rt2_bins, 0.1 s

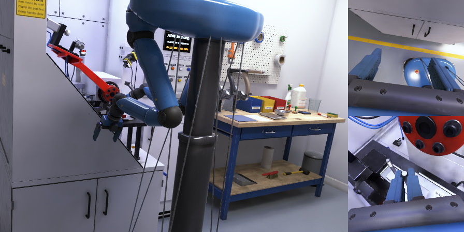R 669 -33 1040, 65 50 -57, 61 -79 0, 11. L 273 242 970, 42 6 -90, -12 -99 -12, 94. Base. Camera -1129 1011 1457, 74 -63 -21, -63 -77 11

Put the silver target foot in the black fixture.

0 128 128 127 128 128 128 255 128 128 128 128 128 128 0 128 128 128
